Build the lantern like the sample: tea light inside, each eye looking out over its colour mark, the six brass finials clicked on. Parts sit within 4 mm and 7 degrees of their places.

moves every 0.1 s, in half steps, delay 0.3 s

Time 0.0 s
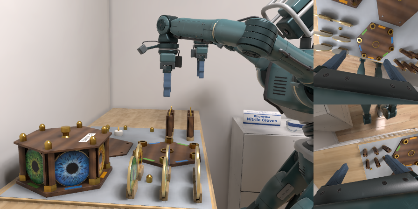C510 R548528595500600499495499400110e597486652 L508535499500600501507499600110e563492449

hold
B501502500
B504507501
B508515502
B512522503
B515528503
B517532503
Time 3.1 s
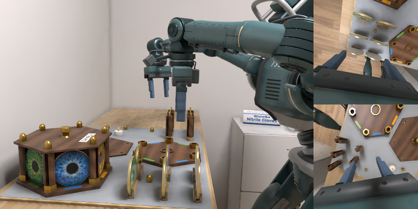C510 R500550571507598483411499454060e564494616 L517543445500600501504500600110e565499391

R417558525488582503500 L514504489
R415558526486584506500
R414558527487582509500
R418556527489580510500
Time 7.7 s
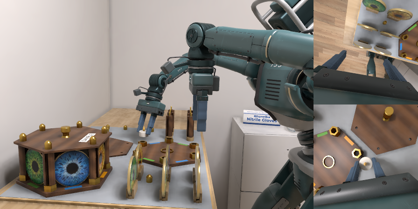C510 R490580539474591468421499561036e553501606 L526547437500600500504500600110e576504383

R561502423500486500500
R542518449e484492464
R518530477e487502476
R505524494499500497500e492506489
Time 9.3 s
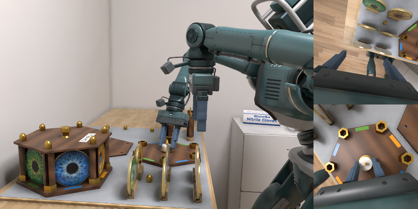C510 R509586516479591465414500551036e547497594 L526547437500600500504500600110e576504383

R500506500e499518511 L500500500
R500504500
R500504500
hold
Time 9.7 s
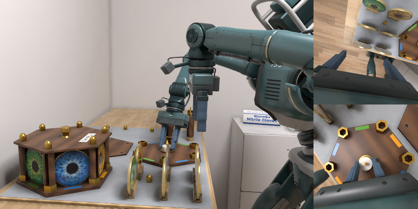C510 R509587516479591465414500551036e547499595 L526547437500600500504500600110e576504383

hold
R500504500500498500509
hold
hold
hold
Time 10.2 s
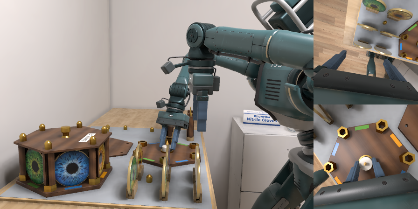C510 R509587516479591465414500551036e547501596 L526547437500600500504500600110e576504383

R500490500
R500476500
R500458500
R501444503
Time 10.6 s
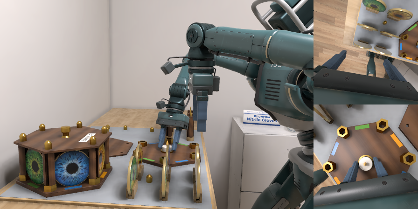C510 R509588516480591464413500550045e547501596 L526547437500600500504500600110e576504383

R502442519504496500503
R503452548512486497500
R506464571518478495500
R507472583519474493500
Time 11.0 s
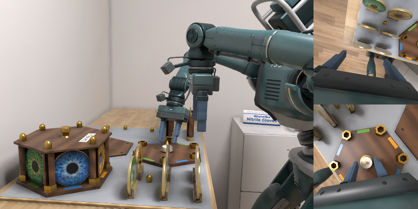C510 R509580516479591464413500550045e549497598 L526547437500600500504500600110e576504383

R508474590520472494500
R508476590520472494500e532490535
R508474590520474494500
R509474588521474493500
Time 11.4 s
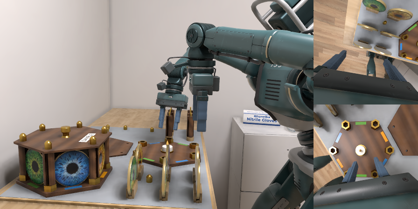C510 R510571532487596474406497535048e557495608 L526547437500600500504500600110e576504383

R506474589523474493500
R504476588522474495500
R506480576518478495500
R504484555513484495500
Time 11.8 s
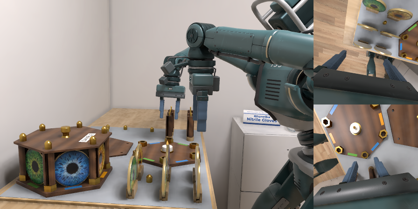C510 R512565551495599487401497515048e563493615 L526547437500600500504500600110e576504383

R502490532510490498500
R501496512
R499500502
hold
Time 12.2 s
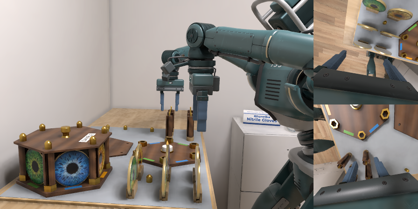C510 R513561565499600497400499501048e567493618 L526547437500600500504500600110e576504383

hold
R500512500500504500500e497496496
R500526500500508500500
R501538498500510500500
R501546498499510497500
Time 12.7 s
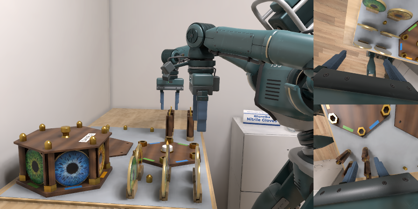C510 R512561566499600500400499500048e567493618 L526547437500600500504500600110e576504383

R500546500
R500544500500502500500
R500538500
R500532500
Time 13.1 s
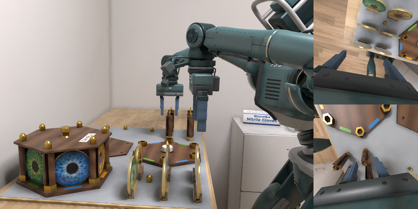C510 R513569566500600499400500507048e564496618 L526547437500600500504500600110e576504383

R500516500
hold
R500500500
R500500500500500500460
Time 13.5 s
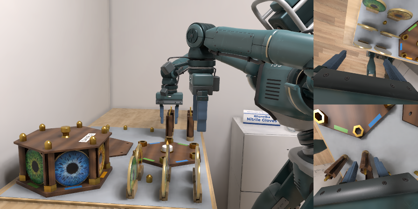C510 R512576566500600500400500507048e563498617 L526547437500600500504500600110e576504383

R500500500500500500460
R500500500500500500460
R500500500500500500464
hold
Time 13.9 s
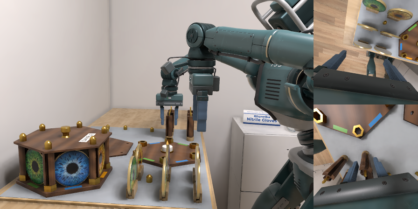C510 R513577566500600499400500507036e563498617 L526547437500600500504500600110e576504383

hold
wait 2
R500484500
R499466497
R497454479500498500500
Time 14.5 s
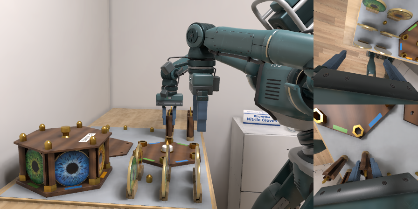C510 R513577566500600499400500507027e563498617 L526547437500600500504500600110e576504383

R497456456500492500500
R493464428500486500500
R491476407500482500500
R491486398500482500500
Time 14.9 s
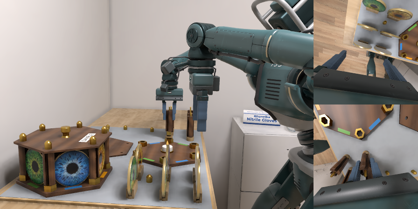C510 R512569562500600499400500504027e562495615 L526547437500600500504500600110e576504383

R490486395500482500500
R492484396500482500500
R491484398499480502500e465490421
R489484397499480502500e469492416
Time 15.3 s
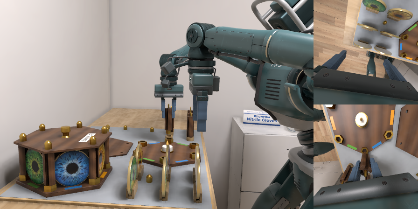C510 R511565541500600500400500491027e553493601 L526547437500600500504500600110e576504383

R489484397497482501500e472498415
R491486398498482499500
R491486398500480500500
R491486398500480500500
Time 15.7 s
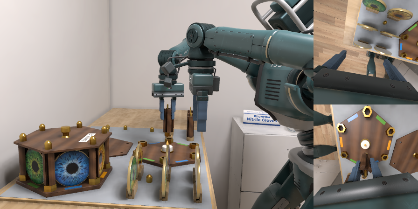C510 R509562521500600500402500479027e547491588 L526547437500600500504500600110e576504383

R490490400499482502500
R492516414499484502500
R494542435499488502500
R496548462
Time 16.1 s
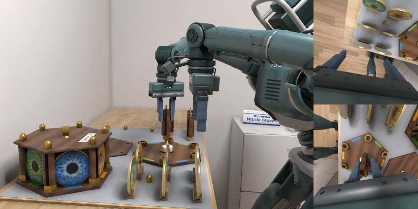C510 R507559497500600500407500464027e542494564 L526547437500600500504500600110e576504383

R497540488500498500500
R500522500
R499508502
R500500500
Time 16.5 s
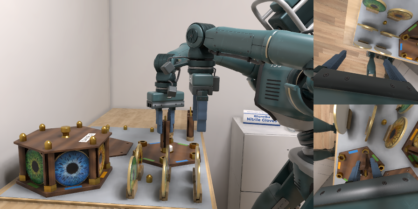C510 R507566488500600499409500459027e541499555 L526547437500600500504500600110e576504383

hold
hold
hold
R500502500
R500504500
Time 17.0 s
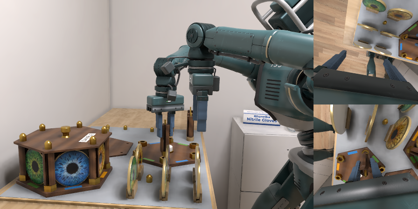C510 R507568488500600500409500458027e540501554 L526547437500600500504500600110e576504383

R500508500
R500510500
R500510500
R500510500
R500510500
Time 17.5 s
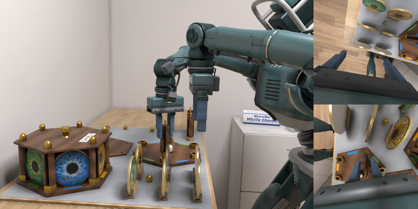C510 R507570488500600500409500458027e540501554 L526547437500600500504500600110e576504383

R500510500
R500512500
R500510500
R500510500
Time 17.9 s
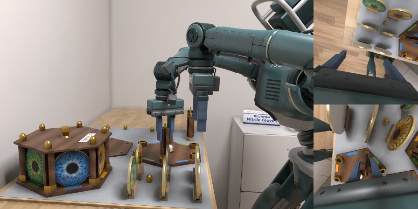C510 R507572488500600499409500458027e540503554 L526547437500600500504500600110e576504383

R500510500
hold
hold
R500502500
